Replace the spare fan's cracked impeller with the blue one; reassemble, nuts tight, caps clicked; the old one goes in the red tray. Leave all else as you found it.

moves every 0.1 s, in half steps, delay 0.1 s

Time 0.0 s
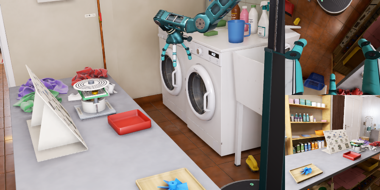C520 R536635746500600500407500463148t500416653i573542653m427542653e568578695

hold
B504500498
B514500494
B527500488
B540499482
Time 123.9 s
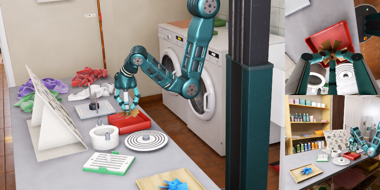C520 R474650626500600500586500450020t500482651i516509651m485509651e538634634

hold
hold
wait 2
R500512500i487492493m513491493
R500526500i487492493m513491493
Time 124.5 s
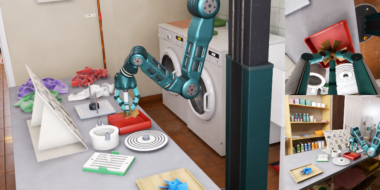C520 R474651626500600500586500450020t500482651i516509652m485509652e539634634

R500540500i487492493m513491493
R500550500i487492493m513491493
R500540500i487492493m513491493
R500524500t500508497i490494495m510493495
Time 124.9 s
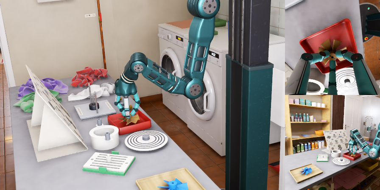C520 R474660626501600500586500450020t500482651i516509652m485509652e544635636

R500510500t500503499i497498499m504498499
Rt500499500i501500500m499500500
Rt500499500i501501500
Rt500498500i502501500m499501500
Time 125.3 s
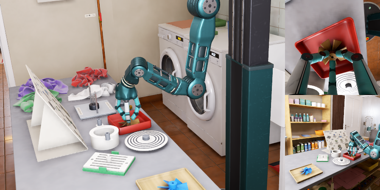C520 R474662626500600500586500450024t500480652i518510652m483510652e545635636

Rt500498500i502501500m498501500
Rt500496500i504502500m496502500
hold
Rt500497500m496502500
Rt500498500i502501500
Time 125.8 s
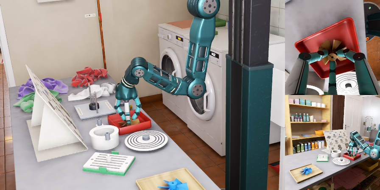C520 R474662626500600500586500450032t500476652i521512652m479512652e545635636

Rt500498500
hold
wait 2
R500486500
R500468500
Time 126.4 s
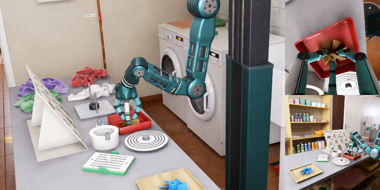C520 R474661626500600500586500450035t500474652i522513652m478513652e544635636

R500442497
R502424491500498500500t500498500i501501500m499501500
R508432473500494500500
R516454448501488498500
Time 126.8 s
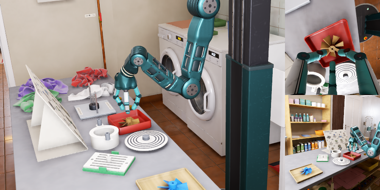C520 R475647624499600500587501451037t500473652i523513652m477513652e537633633

R523478422501484498500
R529492403498480499500
R532500397498478499500
R532502397498478499500
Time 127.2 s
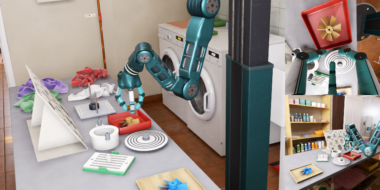C520 R481644604500600501593500464038t500472652i523513652m477513652e536632625

R532502397498480499500
R532502397498480499500
R532500397500478500500
R532500397500478500500
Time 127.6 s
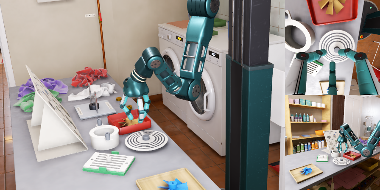C520 R488644582500600501598500480038t500472652i523513652m477513652e537630616

R530500399498478499500
R530502399497478500500
R532502397497478500500
R532500397498478499500
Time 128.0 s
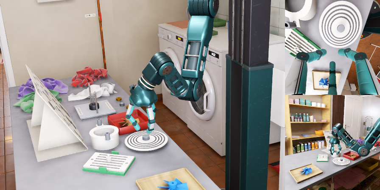C520 R494645559500600501600500496038t500472652i523513652m477513652e538626605

R532500397498480499500
R532500397497480500500
R532500397497478500500
R532500397497478500500
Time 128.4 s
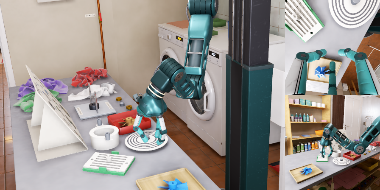C520 R501645536500600501599500513038t500472652i523513652m477513652e539619592

R530500399497478500500
R530500399500478500500
R532500397500478500500
R530502399497480500500
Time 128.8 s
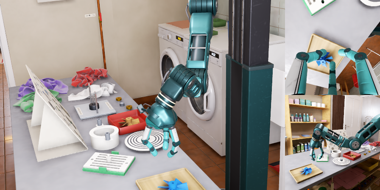C520 R508645514500600502596499529038t500472652i523513652m477513652e541608579

R526516416497482500500
R519528436497486500500
R509530463
R502526486497498500500
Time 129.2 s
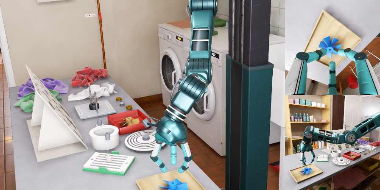C520 R513650500500600501592499538038t500472652i523513652m477513652e543597570

R498520499
R499512502
R498506499
R498504499
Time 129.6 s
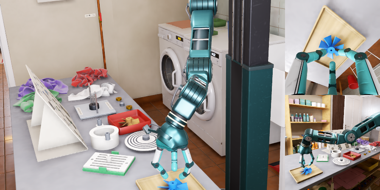C520 R513653499500600501592500539038t500472652i523513652m477513652e543597570

R499502502
hold
hold
R500500500
